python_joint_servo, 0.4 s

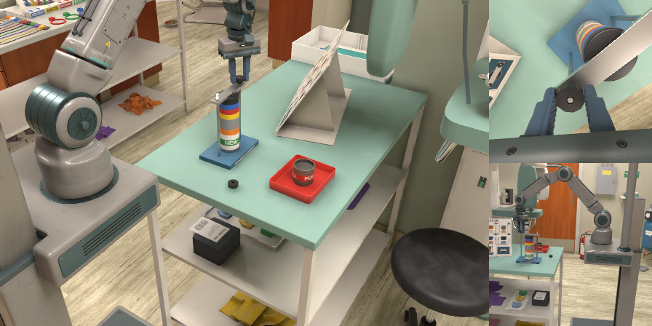R joints 5 38 2 88 -1 53 122, 628 -42 224, 0 0 -100, -82 57 0, 29. Torso joints 603. Base. Camera -455 -750 820, 69 44 -57, 54 -84 0
arm.servo_j([0.096, 0.671, 0.031, 1.544, -0.025, 0.924, 2.121])
arm.gripper.move(0.029)
torso.move(0.603)
base.move(0.000, 0.000, 0.000)

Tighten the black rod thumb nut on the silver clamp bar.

arm.servo_j([0.252, 0.687, 0.263, 1.544, -0.206, 0.936, 1.317])
arm.gripper.move(0.038)
torso.move(0.602)
